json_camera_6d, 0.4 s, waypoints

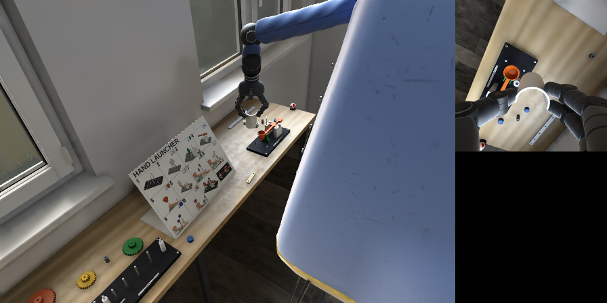R 109 -177 1400, 5 69 72, -99 -8 15, 42, tips 0 -32 176, 15 29 178, -15 35 178. Base. Camera 1701, -8 -78 -62
{"arm": {"position": [0.109, -0.177, 1.400], "rotation": [-0.157, 0.716, -0.681, -0.986, -0.075, 0.148], "gripper": 0.042, "thumb": [0.000, -0.032, 0.176], "index": [0.015, 0.029, 0.178], "middle": [-0.015, 0.035, 0.178]}, "base": [0.000, 0.000, 0.000]}

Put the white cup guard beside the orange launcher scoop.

{"arm": {"position": [0.151, -0.154, 1.401], "rotation": [-0.421, 0.642, -0.640, -0.899, -0.202, 0.388], "gripper": 0.027, "thumb": [0.000, -0.020, 0.173], "index": [0.015, 0.019, 0.175], "middle": [-0.015, 0.024, 0.175]}, "base": [0.000, 0.000, 0.000]}
